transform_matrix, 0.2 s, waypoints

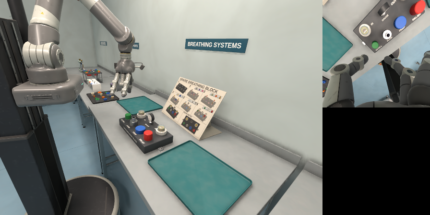R 400 64 231, -2 -4 -100, -42 -91 5, 44, tips 0 -35 176, 30 125 157, 0 33 178, -30 125 157. Base. Camera 355 -786 487, 26 88 -39, 96 -27 4
matrix: 0.908 -0.419 -0.016 0.400 -0.419 -0.907 -0.044 0.064 0.004 0.046 -0.999 0.231; gripper: 0.044; thumb: 0.000 -0.035 0.176; index: 0.030 0.125 0.157; middle: 0.000 0.033 0.178; ring: -0.030 0.125 0.157
base: 0.000 0.000 0.000

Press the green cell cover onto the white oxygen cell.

done
